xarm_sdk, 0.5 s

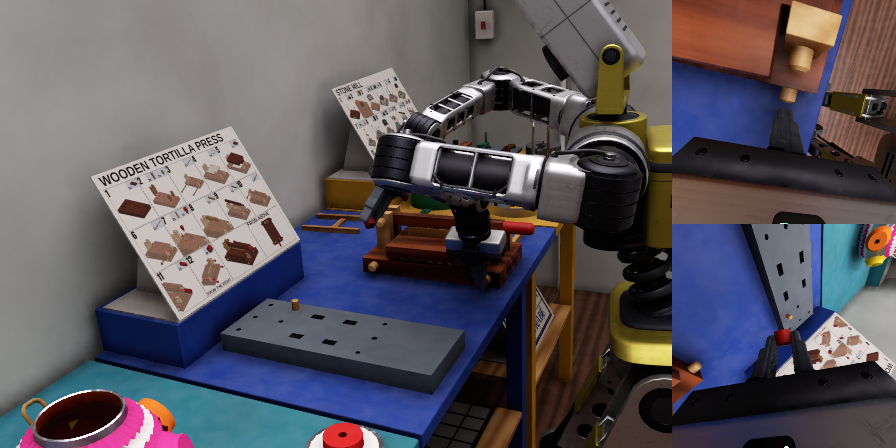R 485 -32 193, 42 54 -73, 12 76 63, 20. L 281 -113 33, -3 -25 -97, -99 13 0, 0. Base. Camera 41 1215 643, 36 -87 -33, -93 -35 -9
right.set_servo_cartesian([484.9, -32.2, 192.6, 138.9, 15.1, 158.6])
right.set_gripper_position(154)
left.set_servo_cartesian([280.9, -112.9, 32.5, -179.9, -14.8, -97.7])
left.set_gripper_position(0)
base.move(0.0, 0.0, 0.0)

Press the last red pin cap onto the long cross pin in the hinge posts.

right.set_servo_cartesian([403.6, -150.1, 191.4, 142.4, -9.7, 141.2])
right.set_gripper_position(3)
left.set_servo_cartesian([281.1, -112.5, 33.1, -179.8, -14.8, -97.7])
base.move(0.0, -0.1, 0.0)
